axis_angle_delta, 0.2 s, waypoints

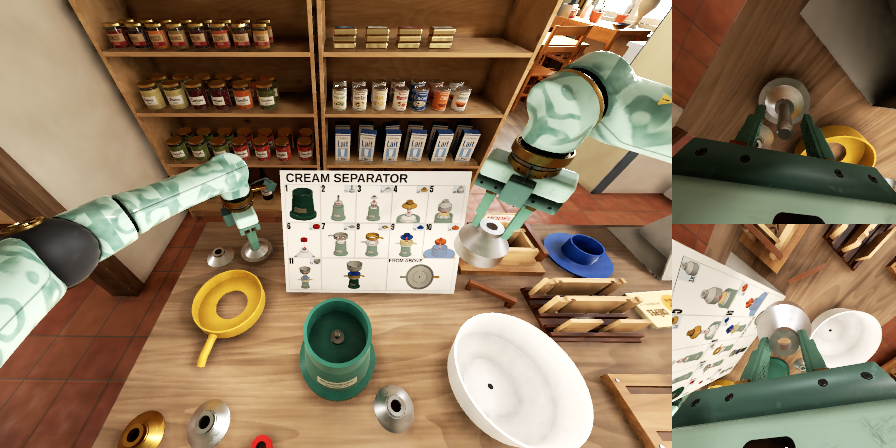R 458 -274 262, 0 1 -100, -64 -77 0, 39. L 595 226 69, 0 0 -100, -87 -49 0, 50. Base. Head 0 46. Camera 153 0 578, 70 0 -72, 0 -100 0

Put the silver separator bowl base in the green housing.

right position: 0.0 0.0 0.1; gripper: 0.0
left position: 0.0 0.0 0.0; gripper: 1.0
base: 0.0 0.0 0.0
